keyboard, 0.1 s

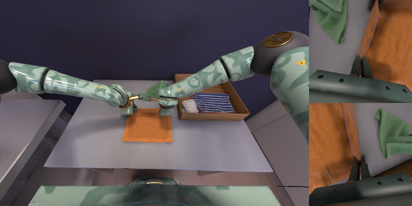R 47 496 341, -3 94 35, 0 -35 94, 7. L -115 496 346, 21 92 34, 0 35 -94, 7. Base. Head 0 52. Camera 1338, 0 79 61, 100 0 0

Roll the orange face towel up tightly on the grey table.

R> f2 s1 i1 L> f2 s1 i1
